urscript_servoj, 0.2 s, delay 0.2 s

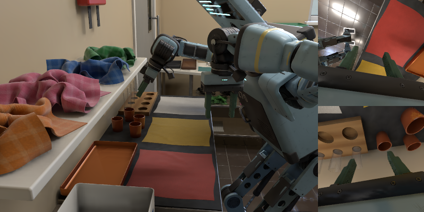R joints 127 43 -87 119 -111 92 -95, 531 -186 122, 50 -9 -86, 18 98 0, 75. L joints -7 114 63 131 120 -95 -34, 345 292 188, 0 1 -100, 100 -9 0, 59. Torso joints 387. Base. Camera 645 1041 498, -15 -93 -34, -99 16 -1
servoj([2.2144, 0.7528, -1.5231, 2.0831, -1.9360, 1.6120, -1.6550]) # right
rq_move(82) # right
servoj([-0.1290, 1.9949, 1.0992, 2.2788, 2.0993, -1.6568, -0.5970]) # left
rq_move(118) # left
set_torso([0.387])
set_base([0.000, 0.000, 0.0000])

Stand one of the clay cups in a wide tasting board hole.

servoj([2.1823, 0.6359, -1.5408, 1.9811, -1.9738, 1.5933, -1.6384]) # right
rq_move(75) # right
